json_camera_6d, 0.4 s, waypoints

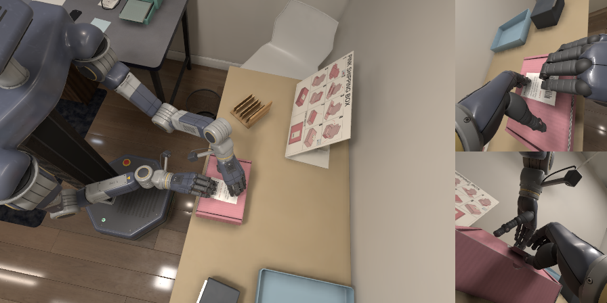R -61 127 902, 83 38 41, 52 -27 -81, 18, tips 15 31 125, 21 63 125, 3 64 126, -12 64 121, -28 66 109. L -6 107 925, -8 32 94, -48 -84 24, 96, tips 15 12 123, 21 -104 125, 4 -106 125, -13 -107 122, -28 -105 102. Base. Camera 1753, 7 -42 -91
{"right": {"position": [-0.061, 0.127, 0.902], "rotation": [0.194, -0.886, 0.421, 0.523, -0.270, -0.808], "gripper": 0.018, "thumb": [0.015, 0.031, 0.125], "index": [0.021, 0.063, 0.125], "middle": [0.003, 0.064, 0.126], "ring": [-0.012, 0.064, 0.121], "little": [-0.028, 0.066, 0.109]}, "left": {"position": [-0.006, 0.107, 0.925], "rotation": [-0.875, 0.430, -0.221, -0.476, -0.845, 0.244], "gripper": 0.096, "thumb": [0.015, 0.012, 0.123], "index": [0.021, -0.104, 0.125], "middle": [0.004, -0.106, 0.125], "ring": [-0.013, -0.107, 0.122], "little": [-0.028, -0.105, 0.102]}, "base": [0.000, 0.000, 0.000]}

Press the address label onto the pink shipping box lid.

{"right": {"position": [-0.091, 0.121, 0.902], "rotation": [0.194, -0.886, 0.421, 0.524, -0.269, -0.808], "gripper": 0.019, "thumb": [0.015, 0.030, 0.124], "index": [0.021, 0.063, 0.125], "middle": [0.003, 0.064, 0.126], "ring": [-0.012, 0.063, 0.121], "little": [-0.028, 0.066, 0.109]}, "left": {"position": [-0.008, 0.108, 0.934], "rotation": [-0.876, 0.424, -0.229, -0.469, -0.859, 0.205], "gripper": 0.096, "thumb": [0.015, 0.013, 0.123], "index": [0.021, -0.106, 0.124], "middle": [0.005, -0.105, 0.126], "ring": [-0.013, -0.107, 0.121], "little": [-0.028, -0.105, 0.102]}, "base": [0.000, 0.000, 0.000]}
